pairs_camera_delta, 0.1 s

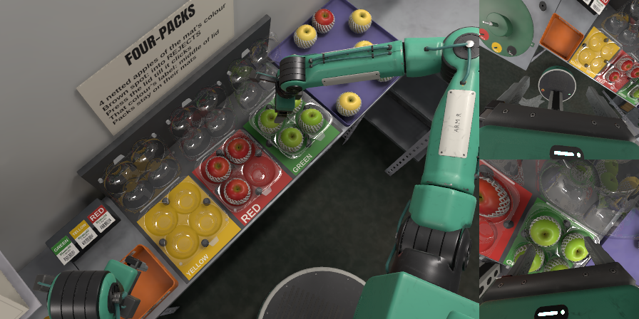R 116 -165 1197, -9 21 97, 5 -97 22, 94. L -209 255 745, 1 33 95, 40 -87 30, 110. Base. Camera 1193, 0 -32 -95

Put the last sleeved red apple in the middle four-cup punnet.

R: position x=+31 y=-29 z=+11 rotation rx=+1.6 ry=+0.1 rz=+0.4 | L: position x=+1 y=+0 z=+0 | base forward=+0 left=+0 turn_left=+0.0
